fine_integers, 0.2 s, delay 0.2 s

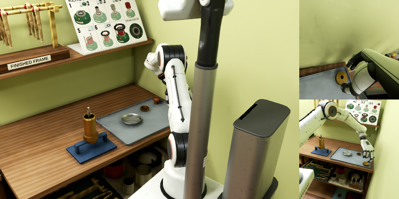R 443 -534 79, -2 0 -100, -85 -53 2, 65, tips 21 23 177, 34 110 178, 9 110 178, -14 57 94, -31 55 84. Base. Camera -371 759 923, 54 -69 -47, -78 -62 2
44312,-53440,7891,27336,-15254,-287,6543,2074,2332,17699,3377,10977,17804,874,11033,17827,-1378,5700,9362,-3067,5531,8417,0,0,0

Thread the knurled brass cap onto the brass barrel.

44280,-53706,7545,27278,-15190,-162,6557,2082,2309,17699,3374,10981,17802,871,11038,17823,-1387,5738,9301,-3041,5523,8416,-4,7,-1
